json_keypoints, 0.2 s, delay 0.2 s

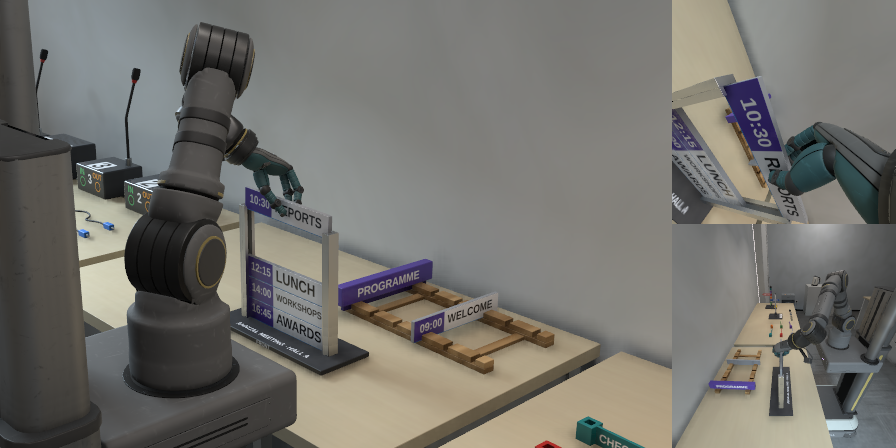R 432 233 240, 2 -49 -87, 100 -4 4, 4, tips 12 30 104, 19 45 105, 5 46 105. Base. Camera -556 -958 698, 65 70 -30, 74 -68 1
{"arm": {"points": [429.2, 292.1, 344.9, 419.8, 233.5, 239.9, 443.3, 232.6, 241.0], "thumb": [11.9, 29.7, 104.1], "index": [19.5, 45.3, 105.1], "middle": [5.3, 46.4, 105.0]}, "base": [0.0, 0.0, 0.000]}

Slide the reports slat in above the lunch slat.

{"arm": {"points": [427.4, 294.6, 307.5, 421.1, 233.5, 203.9, 441.0, 232.7, 205.1], "thumb": [13.7, 41.2, 100.4], "index": [18.5, 39.0, 102.8], "middle": [5.0, 41.4, 102.2]}}
